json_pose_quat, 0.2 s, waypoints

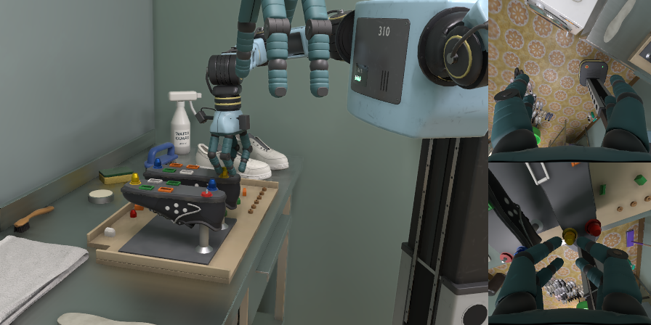R 344 -205 1080, -6 7 -100, -74 -67 0, 20, tips 19 -18 131, 19 18 131, -19 17 131, -19 -18 131. L 430 388 1361, 0 0 -100, 0 -100 0, 112, tips 19 66 131, 19 -66 131, -19 -66 131, -19 66 131. Base. Camera 574 853 1413, -23 -93 -28, -97 23 3
{"right": {"position": [0.344, -0.205, 1.080], "rotation": [0.019, -0.914, 0.404, 0.039], "gripper": 0.020, "thumb": [0.019, -0.018, 0.131], "index": [0.019, 0.018, 0.131], "middle": [-0.019, 0.017, 0.131], "ring": [-0.019, -0.018, 0.131]}, "left": {"position": [0.430, 0.388, 1.361], "rotation": [0.000, 1.000, 0.001, -0.001], "gripper": 0.112, "thumb": [0.019, 0.066, 0.131], "index": [0.019, -0.066, 0.131], "middle": [-0.019, -0.066, 0.131], "ring": [-0.019, 0.066, 0.131]}, "base": [0.000, 0.000, 0.000]}

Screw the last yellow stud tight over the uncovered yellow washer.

{"right": {"position": [0.343, -0.206, 1.080], "rotation": [0.016, -0.929, 0.368, 0.040], "thumb": [0.018, -0.018, 0.131], "ring": [-0.019, -0.017, 0.131]}}
